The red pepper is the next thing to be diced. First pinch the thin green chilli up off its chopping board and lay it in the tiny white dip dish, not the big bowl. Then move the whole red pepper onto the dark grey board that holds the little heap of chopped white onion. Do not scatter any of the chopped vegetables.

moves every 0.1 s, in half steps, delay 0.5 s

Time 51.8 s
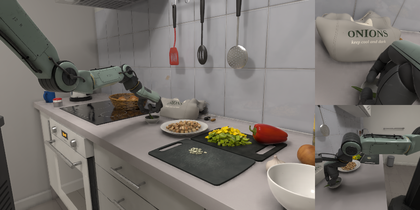C511 R492562537496595531599500512007t522538629i524575631m508552589r487548579e422509436

R580480434512472498500t498490514i498510515
R580484434511470496500t500490512i499508511
R578488435509470495500t503490507i500510506
R579488436505470493500t503491502i501510502
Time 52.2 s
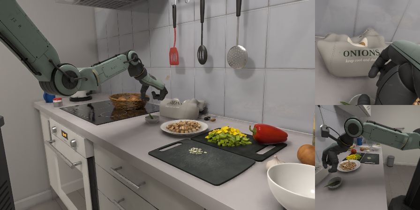C511 R497548532491592537597500524025t522526631i522587631m508552590r487548580e426511430

R581490435502470492500t500490501i500511501
R581492435500472491500t499491500
R578494435497472490500
R576494436496472489500i500501500
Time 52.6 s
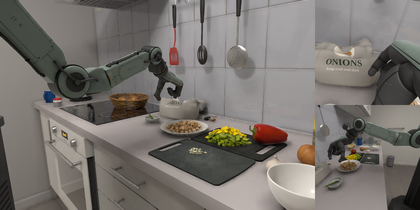C511 R514542518482589542589497545046t519511646i519601648m508552590r487548580e436511421

R576494438493472488500
R564494449492478489500
R552494458493482490500
R546498463491484491500
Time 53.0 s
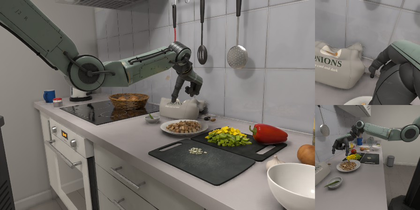C511 R534540502478590539575490566067t520498649i519615650m508552590r487548580e455502414

R532496476494490494500
R512498489
hold
hold
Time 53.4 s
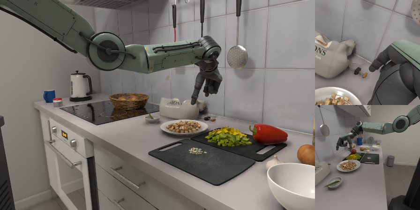C511 R548539490479593531561488578069t520497649i519616650m508552590r487548580e467490412

hold
hold
hold
R500498500
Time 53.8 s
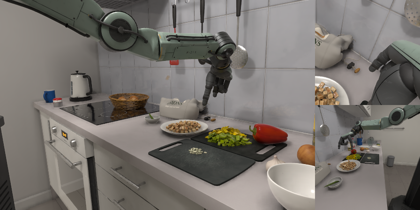C511 R555539484480594526554488583069t520497649i519616650m508552590r487548580e475480411

Re500514500
Re498528501
Re498534501
Re500534500
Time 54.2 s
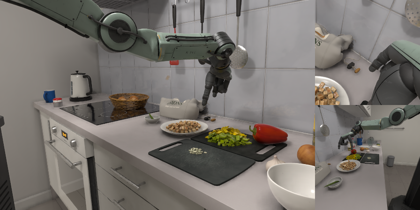C511 R555539484480595526554488583069t520497649i519616650m508552590r487548580e474480411

Re500536500
Re501536502
Re503534501
Re504532503
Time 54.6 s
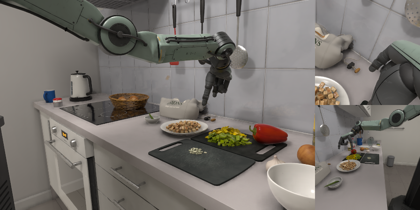C511 R555539484480595526554488583069t520497649i519616650m508552590r487548580e474483411

Re504530503
R500500500e504524503
Re504518503
hold
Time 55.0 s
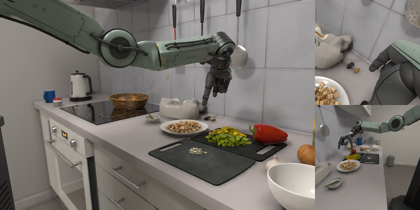C511 R555539484481595526554488583069t520497649i519616650m508552590r487548580e474491411

Re501504502
hold
hold
hold
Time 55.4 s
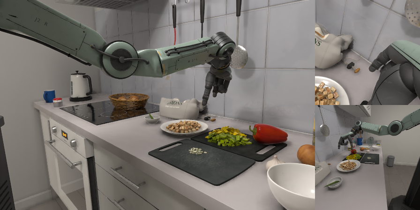C511 R555539484480595526554488583069t520496649i519616650m508552590r487548580e474498411

R514500488496496497500
R529500478494490497500
R533498473493490495500
R533498473493490495500
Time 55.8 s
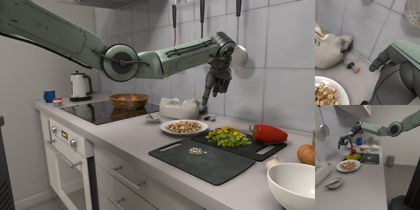C511 R555539484480595526554488583069t520497649i519616650m508552590r487548580e474500412

R528498476495490496500
R514496488
R503500496499500498500
hold
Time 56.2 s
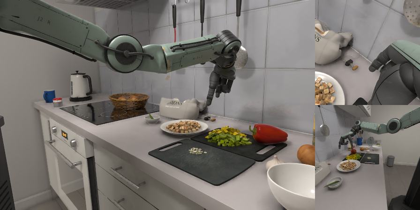C511 R559539481481596522550490586069t520496649i519616650m508552590r487548580e478494411

hold
R507498496497498499500
R513498491496496497500
R510498490
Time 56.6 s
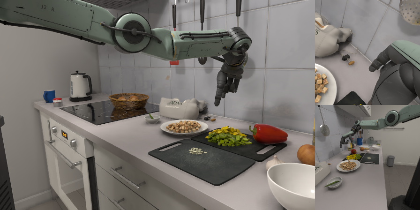C511 R564539477482597518545491589069t520496649i519616650m508552590r487548580e483481410

R503500494e512462500
Re507474501
hold
hold
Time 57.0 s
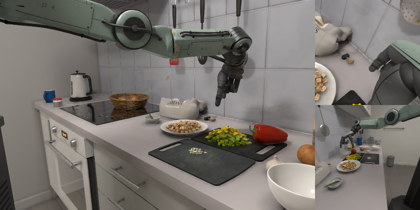C511 R565539476483597517544492589069t520496649i519616650m508552590r487548580e484479411

hold
hold
hold
hold
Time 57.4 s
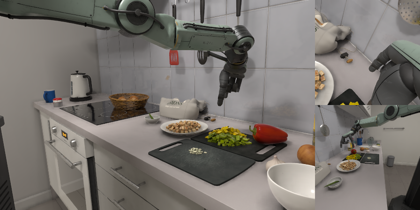C511 R566539475483597516544492590069t520496649i519616650m508552590r487548580e486470411

R501500497498498496500e494536497
R502500495498496492500e484570495
R501502493500498491500
R501500493500498491500
R502500487497496486500
R505500479495494478500
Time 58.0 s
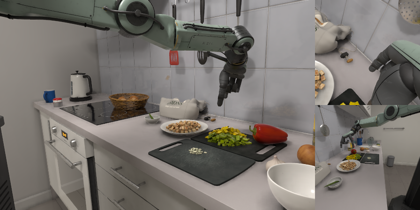C511 R566538475484597516544492590069t520496649i519616650m508552590r487548580e486470411

R507502471495492473500
R513504461494490469500
R519506451493490467500
R522508449491490466500
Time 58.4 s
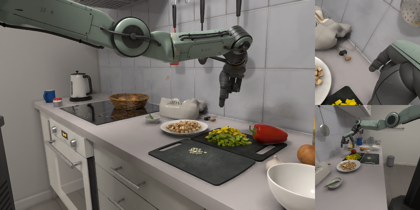C511 R567539473491598515541490591069t520496649i519616650m508552590r487548580e483484409

R526508447490490465500
R527510449490490465500
R527512453489490467500
R525510459488490466500
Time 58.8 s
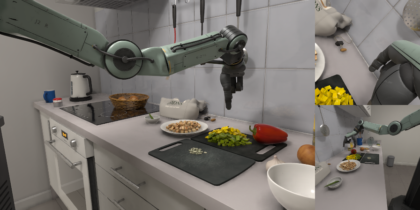C511 R570539466512599510532486594069t520496649i519616650m508552590r487548580e478497406

R522510465488492466500
R515512474486492466500
R511508478487492468500
R508506485488494474500
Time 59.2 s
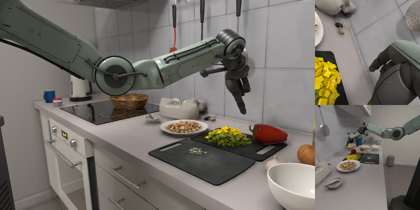C511 R577541454538593505521486597069t520496649i519616650m508552590r487548580e473507401

R506504490493498483500
R503502496498500492500
R502500499498500496500
R500500500
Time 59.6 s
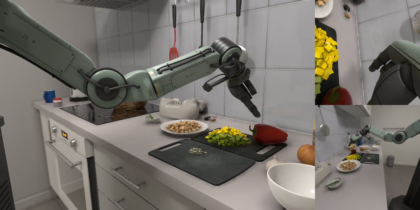C511 R583543447560580500511492599069t520496649i519616650m508552590r487548580e468514398

hold
hold
Rt500499500i502502500m499500506
Rt500496500i506505500m498505527
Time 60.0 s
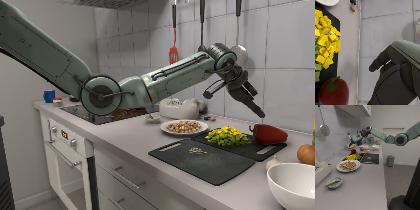C511 R584543444569573497509495599069t520496649i519616650m508552590r487548580e465519397

Rt500493499i508508499m498532550
Rt500492499i508507499m501560550
Ri503504499m502565529
Ri503501500m501538507
Rm501518499
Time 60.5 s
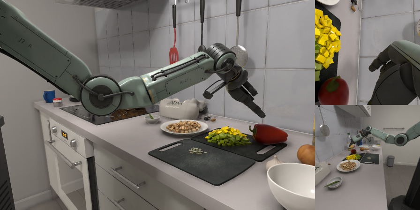C511 R584543444569573497509495600070t520496649i520617650m507552594r487548580e464519397

hold
R500502500t500507501i501496501m500497500
R506514499t500510501i500493500m500491500
R515530499t500512501i500491500m500488500
